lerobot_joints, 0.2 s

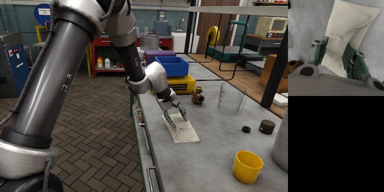R joints 34 32 116 -63 27 22, 701 -529 903, 2 -50 -87, -2 87 -50, 50. Camera 28 -267 1347, 89 -14 -43, -14 -99 3
{"j1.pos": 33.6, "j2.pos": 32.3, "j3.pos": 116.4, "j4.pos": -63.5, "j5.pos": 26.9, "j6.pos": 21.7, "grip.pos": 44}

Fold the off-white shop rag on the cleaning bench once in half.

{"j1.pos": 34.2, "j2.pos": 34.2, "j3.pos": 107.6, "j4.pos": -34.1, "j5.pos": 30.5, "j6.pos": -7.3, "grip.pos": 44}
